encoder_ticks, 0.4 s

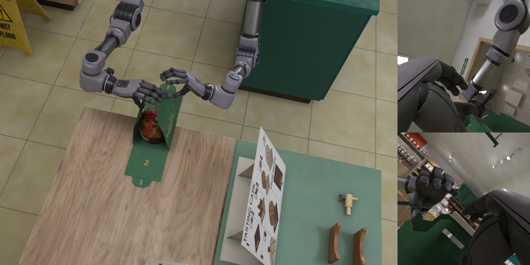R joints 68 -4 40 83 -96 -81, 657 22 248, 0 72 -69, -21 68 71, 96, tips 15 -13 123, 26 106 124, 5 106 126, -16 106 122, -40 102 103. L joints 24 8 100 108 -66 -92, 571 50 239, 53 -82 -21, 32 42 -85, 70, tips 15 -4 124, 24 -89 125, 5 -89 125, -15 -89 122, -36 -86 110. Torso joints 399. Base. Camera 1381 408 1488, -47 -13 -87, -35 94 5
2826,2004,2499,2990,957,1124,96,15,-13,123,26,106,124,5,106,126,-16,106,122,-40,102,103,2319,2144,3187,3280,1299,1002,70,15,-4,124,24,-89,125,5,-89,125,-15,-89,122,-36,-86,110,399,0,0,2048

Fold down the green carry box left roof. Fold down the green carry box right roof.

2844,1990,2491,2926,949,1130,85,15,-1,124,25,99,125,5,99,126,-16,99,122,-39,97,106,2319,2143,3183,3279,1301,991,56,15,-13,124,23,-81,125,5,-82,125,-14,-83,122,-36,-82,109,399,0,0,2048
